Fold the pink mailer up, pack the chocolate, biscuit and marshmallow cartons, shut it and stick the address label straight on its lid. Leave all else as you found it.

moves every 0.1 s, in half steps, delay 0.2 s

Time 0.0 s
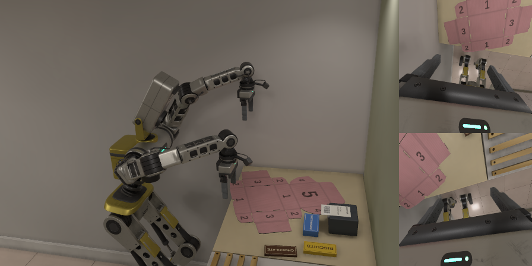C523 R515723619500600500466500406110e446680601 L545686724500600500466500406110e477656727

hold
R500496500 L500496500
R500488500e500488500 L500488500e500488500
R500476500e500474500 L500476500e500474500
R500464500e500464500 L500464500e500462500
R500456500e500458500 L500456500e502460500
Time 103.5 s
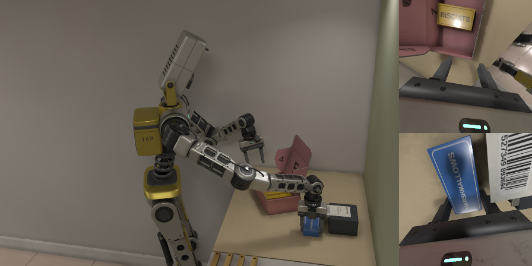C523 R597776618500600500596500472064e528703610 L553743710519597484402517490061e502728765

R500500500498500500497
hold
R500500500500500500500
hold
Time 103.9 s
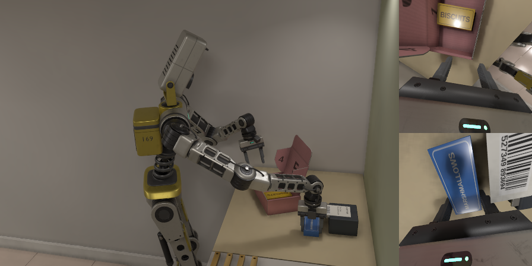C523 R597776618500600500596500472060e528703610 L553743710519597484402517490061e502728765

hold
R500498500
R500492500
R500482500
R500468500
R500462500
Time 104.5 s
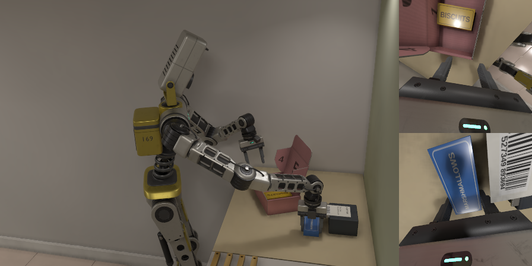C523 R597775618500600500596500472060e527702609 L553743710519597484402517490061e502728765

R500466500
R500478500
R500488500
hold
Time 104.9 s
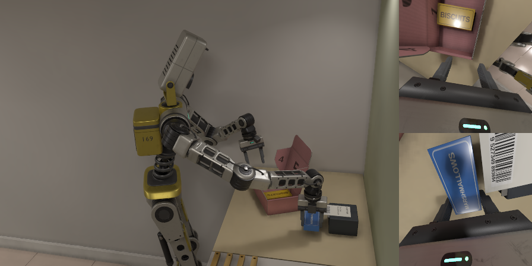C523 R597768618500600500596500472060e527701605 L553743710519597484402517490061e502728765

hold
R498498502
R485488507500498500500e490494477
R467476511500494500500
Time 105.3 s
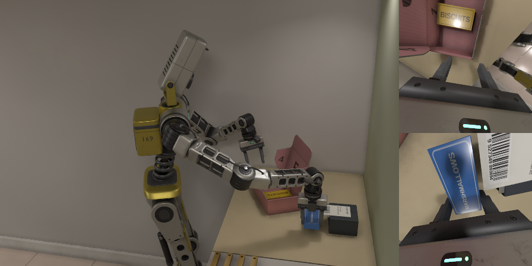C523 R597768618500600500596500472060e527700605 L553743710519597484402517490061e502728765

R442460519500490500500
R424448526500486500500
R413440529500484500500
R413438533502484502500
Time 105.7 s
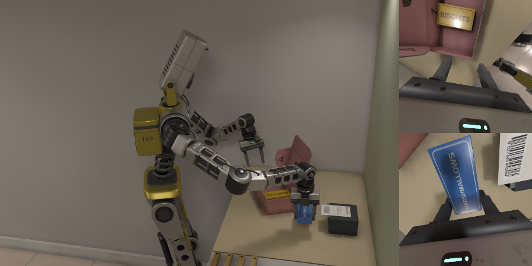C523 R588761622501600500597499477060e522700597 L553743710518597484402517490061e502728765

R414442539502484502500
R420446548502484502500
R434456567500484502500
R455470587500484502500
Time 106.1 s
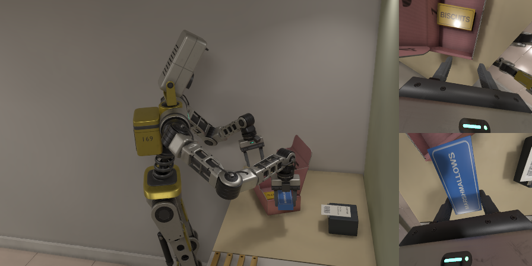C523 R569748629501600500599499489060e513697585 L553743710518597484402517490061e502728765

R479488603502484502500
R497502608502486500500
R507508609500488500500e554514577
R511512607500490500500
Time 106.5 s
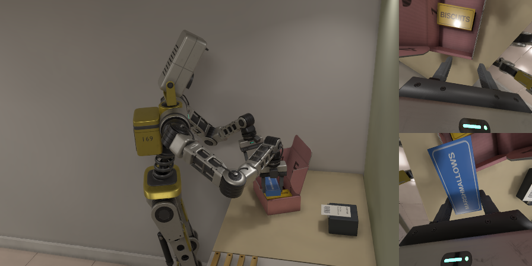C523 R561743648500600500600500501060e517698589 L553743710519597484402517490061e502728765

R515512608500490500500
R516518602500488500500
R522536574502490500500
R531556539502494500500
